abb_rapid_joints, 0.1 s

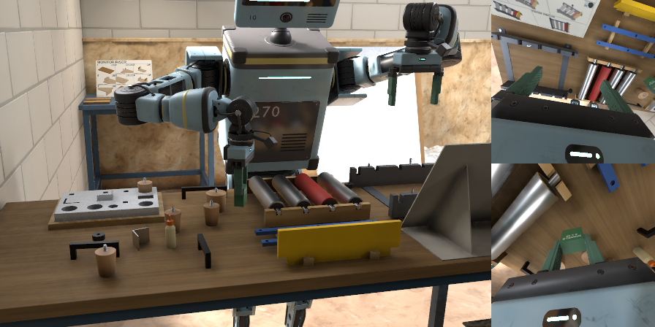R joints 98 46 -84 114 82 -92 2, 437 -200 951, 1 -1 -100, 91 -41 1, 41. L joints 131 42 -90 90 107 -106 50, 500 244 1185, 0 1 -100, 0 -100 -1, 110. Torso joints 464. Base. Camera 1656 -442 1363, -94 20 -27, 20 98 1
T_ROB_R: MoveAbsJ [97.9,46.1,-84.0,114.1,81.6,-91.5,1.9], vmax, fine, tool0;
T_ROB_R: g_MoveTo 40.5;
T_ROB_L: MoveAbsJ [131.4,41.7,-89.6,89.9,106.9,-105.5,50.5], vmax, fine, tool0;
T_ROB_L: g_MoveTo 110.0;
Set_torso [463.9];
Set_base [0.0,0.0,0.0];

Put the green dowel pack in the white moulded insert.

T_ROB_R: MoveAbsJ [99.2,54.6,-81.0,120.8,85.1,-94.0,9.9], vmax, fine, tool0;
T_ROB_R: g_MoveTo 34.8;
T_ROB_L: MoveAbsJ [131.5,41.7,-89.6,90.0,106.9,-105.5,50.6], vmax, fine, tool0;
